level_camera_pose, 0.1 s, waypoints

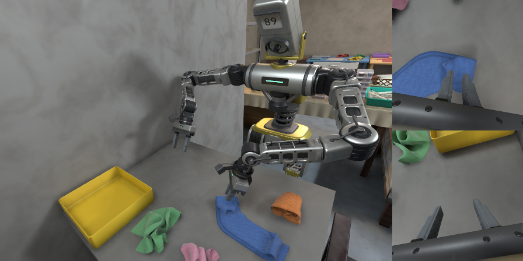R -126 501 808, -31 86 -39, -78 0 63, 60. L 77 558 534, -34 94 10, 7 -8 99, 17. Base. Camera 637, -4 45 89, 100 8 0
R469625452469586461422500563060 L519640384466594510507492599017 B500500500

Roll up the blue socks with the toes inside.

R469625452468586461423500564060 L519640386465594498507505600017
